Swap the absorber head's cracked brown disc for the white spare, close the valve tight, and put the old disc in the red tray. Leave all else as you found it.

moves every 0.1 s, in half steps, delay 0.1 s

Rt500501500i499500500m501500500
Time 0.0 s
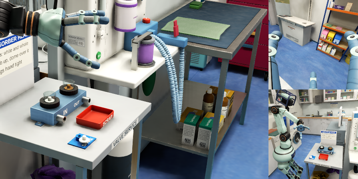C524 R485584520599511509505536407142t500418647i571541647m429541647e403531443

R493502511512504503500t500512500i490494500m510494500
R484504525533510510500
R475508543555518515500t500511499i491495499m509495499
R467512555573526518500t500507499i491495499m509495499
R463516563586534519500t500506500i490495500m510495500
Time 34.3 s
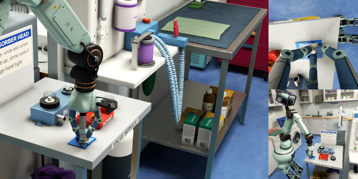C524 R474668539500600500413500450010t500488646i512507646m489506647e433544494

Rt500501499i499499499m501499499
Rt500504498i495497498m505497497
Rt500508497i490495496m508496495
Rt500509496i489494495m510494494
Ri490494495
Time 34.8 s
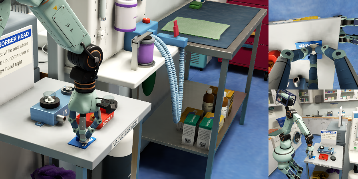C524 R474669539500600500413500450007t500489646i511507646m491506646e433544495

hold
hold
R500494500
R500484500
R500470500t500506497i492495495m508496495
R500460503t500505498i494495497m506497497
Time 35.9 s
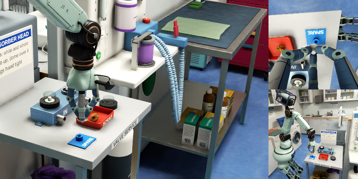C524 R472653548500600500416500445008t500489646i511507646m490506646e428541491

R472476596500482500500
R472482596500480500500t500507497i492494496m508496496
R471486599501480502500t500506497i493495496m507496496
R471492599501480502500i492494496m508496496
R471496599503480500500t500507497i491494495m509495495
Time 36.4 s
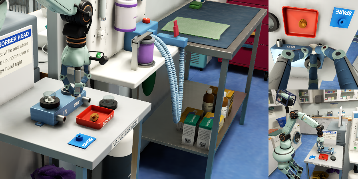C524 R464647574500600499428499431007t500489646i511507646m490506646e428547503

R471500599503482500500t500508496i490493494
R472502596502482499500
R473508588500482500500
R479512573501484502500
R487516551503490500500
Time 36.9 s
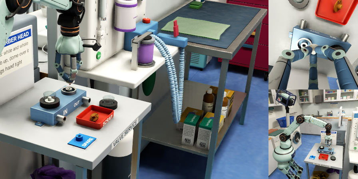C524 R456648600500600499441499419007t500489646i511506646m491506646e428561520

R491520530502494499500t500506497i492494495m508496496
R496524514t500505497i493495496m507496496
R498526504t500505498m506496497
R500516500
Rm506497497
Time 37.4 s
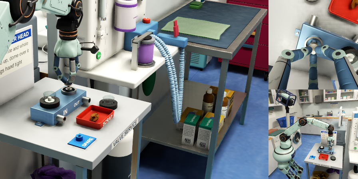C524 R454654606500600499444500417007t500488646i511506646m490505646e428569527

hold
hold
R500502500
R500506500
R500508500
R500508500
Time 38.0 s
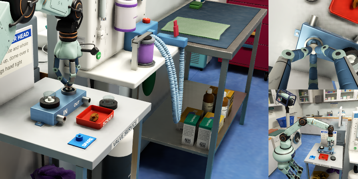C524 R454655606500600500444500417007t500489646i511506646m490506646e428569527

R500510500
R500510500
R500510500
R500508500
R500506500
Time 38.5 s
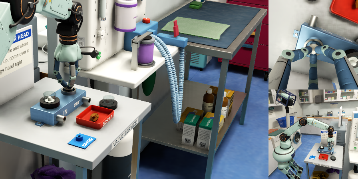C524 R454657606500600500444500417007t500489646i511506646m490506646e428570527

R500504500
hold
R500500500t500507496i492494495m508495495
Rt500508496i491494495m509495495
hold
hold
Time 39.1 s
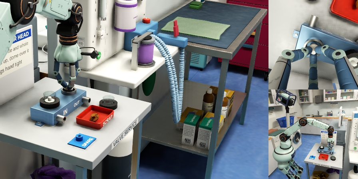C524 R454658606500600500444500417007t500489646i511506646m491506646e428570527

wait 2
Rt500507497i492494496m508495496
Rt500503498i496497498m503498498
Rt500499500i501500500m499500500
Rt500497500i502501500m498501500
Ri502501500m498501500
hold
Rt500498500i502501500m498501500
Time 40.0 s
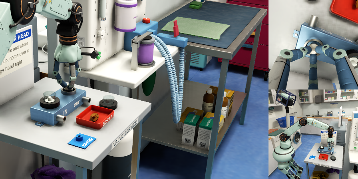C524 R454658606500600500444500417012t500486646i513507646m489506646e428570527

R500492500t500486500i512507500m487508500
R500478500t500479500i518510500m481511500
R510472500500502500500
R527474499500504500500t500490500
R552482497500508500500
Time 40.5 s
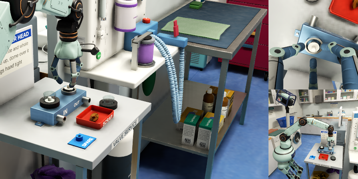C524 R455654606500600500444500417047t500468646i527516646m473515646e429569526

R572490497500512500500
R586500496500516500500
R596506495500516500500
R593516495500516500500
R580524495500514500500
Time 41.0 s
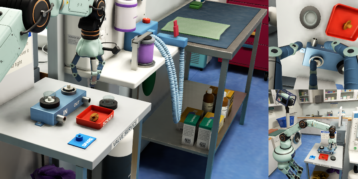C524 R475652605500600500434500425055t500464646i531518646m469518646e438576528

R557528498500510500500
R536530500502506499500
R517522499
hold
R500500500
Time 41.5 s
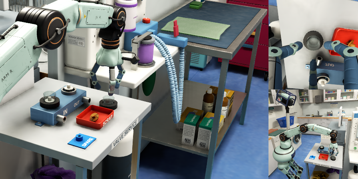C524 R489659604500600500428500430055t500464646i531518646m469518646e446586530

hold
hold
R498512501
R500526503
R500536503
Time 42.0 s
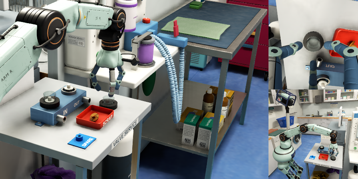C524 R489660605500600500428500430055t500464646i531518646m469518646e446586530

R500538500t500502500i498500500m502499500
R500532500t500512500i490495500m510494500
R500522500
R500512500t500507500i493496500m506496500
Rt500505498i492495497m508496497
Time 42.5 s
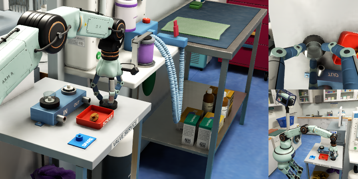C524 R489668605500600500428500430038t500474647i524515646m477513647e447589531

Rt500512495i484490493m516491493
Rt500519490i476485486m524486486
Rt500520491i475485486m525486486
Rt500515494i480488490m520489490
Rt500512495i483490492m517491492
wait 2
R500488500
R498472501
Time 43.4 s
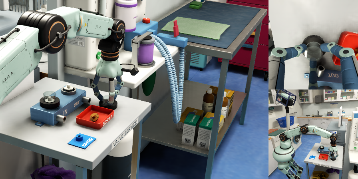C524 R489669605500600500428500430035t500475646i523513646m478512646e447589531

R490452500500498500500
R479436499
R458424502498494501500
R438426503498488501500
R418440503500486500500
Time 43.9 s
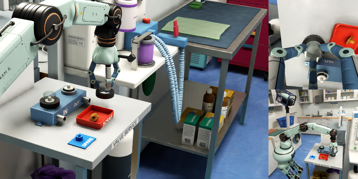C524 R484655605500600500430500429035t500475646i523513646m478512646e443582529

R407458502500484500500
R406478503500484500500
R411498504500486500500
R434514504498488501500
R458522502498492501500
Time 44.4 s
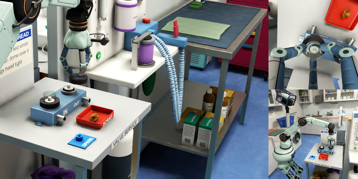C524 R460645606501600500441501419035t500475646i523513646m478512646e430568525

R480528501
R494530499
R500522500
R500508500
hold
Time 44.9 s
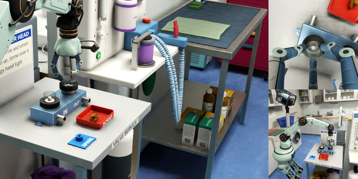C524 R454652606500600499444500417035t500475646i523513646m478512646e428568526

R500500500
hold
R500502500
R500506500
R500508500
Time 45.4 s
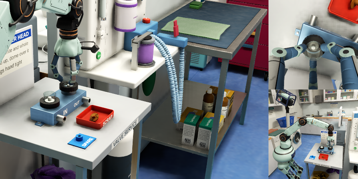C524 R454653606500600500444500417035t500475646i523513646m478512646e428568526

R500508500
R500508500
R500508500
R500506500
Rt500513495i483489492
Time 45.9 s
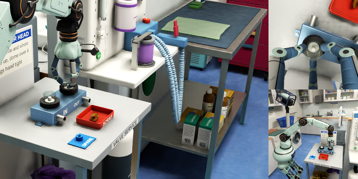C524 R454655606500600500444500417035t500475646i523513646m478512646e428569527

Rm517492492
hold
Ri482489491m518491491
R500502500t500519492i476486487m523487487
R500506500t500517492i478487488m522488488
R500506500t500508497i489494496m510495496
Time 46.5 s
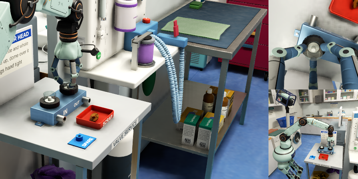C524 R454655606500600500444500417034t500475646i523513646m479512645e428569527

R500504500t500499500i501500500m499500500
Rt500497500i502501500m498501500
R500504500t500495500i504502500m496502500
Rt500486500i511507500m488507500
R500504500t500484501i514509501m486509501
